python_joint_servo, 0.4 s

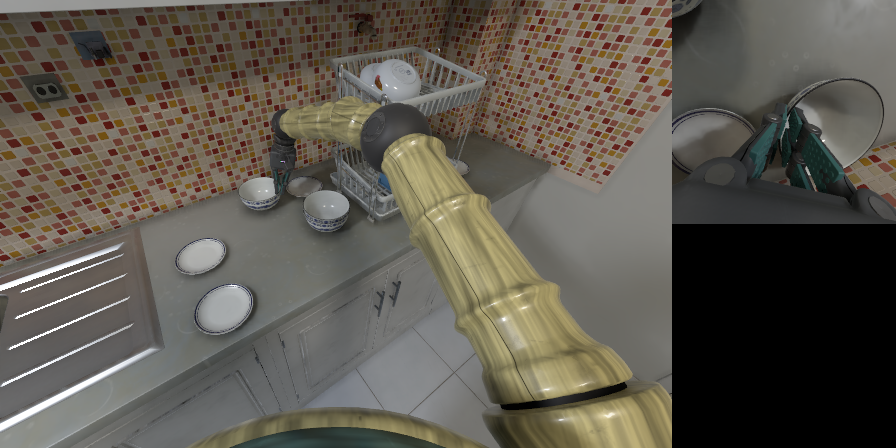R joints 105 -10 38 41 -25 -65 26, 958 184 934, -2 21 -98, -6 98 21, 7. Torso joints 640. Base. Camera 134 -1 1495, 74 -1 -67, -2 -100 0
arm.servo_j([1.832, -0.178, 0.664, 0.720, -0.434, -1.139, 0.459])
arm.gripper.move(0.007)
torso.move(0.640)
base.move(0.000, 0.000, 0.000)

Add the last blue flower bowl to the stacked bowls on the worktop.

arm.servo_j([1.856, -0.170, 0.689, 0.726, -0.448, -1.164, 0.470])
arm.gripper.move(0.000)
torso.move(0.639)
